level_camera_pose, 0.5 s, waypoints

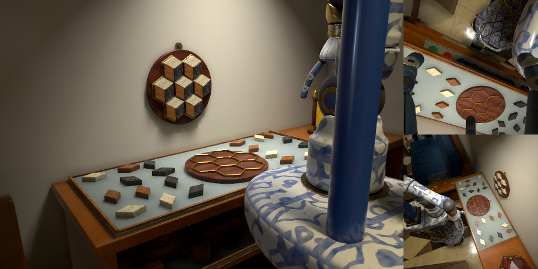R 351 131 877, 0 100 0, -87 0 -50, 142, tips 0 -82 147, 71 41 147, -71 41 147. Base. Camera 374, -1 25 97, 100 3 0
R588533469500600500413500450142t500500500i500500500m500500500 B500500500

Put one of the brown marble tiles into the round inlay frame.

B564453550
